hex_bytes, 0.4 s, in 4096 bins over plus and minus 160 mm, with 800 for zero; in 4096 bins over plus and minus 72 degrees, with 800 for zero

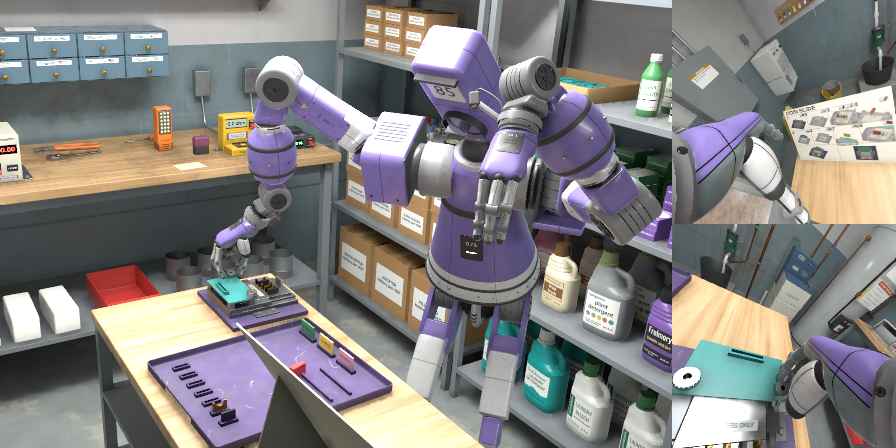R -227 764 1680, 0 100 0, -99 0 -12, 20, tips 15 29 124, 24 65 125, 5 63 125, -10 43 56. L 248 381 1057, 0 100 0, 39 0 92, 96, tips 15 12 123, 21 -106 124, 4 -106 125, -13 -107 122. Base. Camera 834, 1 35 94, 100 -4 0

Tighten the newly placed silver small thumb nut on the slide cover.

80A80880480280036FAF08007D580080083280180D84C8018007F1861800800800800800800000800800800800800800800800800800800800800800800
